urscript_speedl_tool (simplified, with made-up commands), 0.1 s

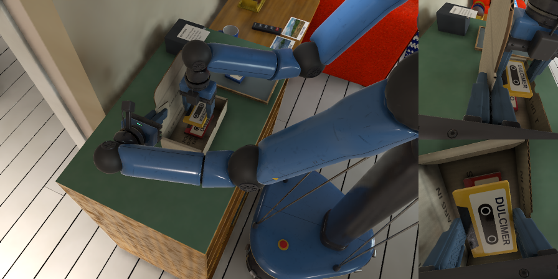R -33 810 602, 0 100 0, 93 0 -38, 63. L -137 748 542, 41 37 83, 90 -3 -43, 7. Base. Camera 903, 0 85 52, 100 0 0

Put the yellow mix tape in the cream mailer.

right: speedl(in_tool([0.009, -0.001, 0.124, 0.00, 0.00, 0.00]), a=5)
right: rq_move(91)
left: speedl(in_tool([0.000, 0.000, 0.000, 0.00, 0.00, 0.00]), a=5)
left: rq_move(255)
set_base([0.000, 0.000, 0.00])
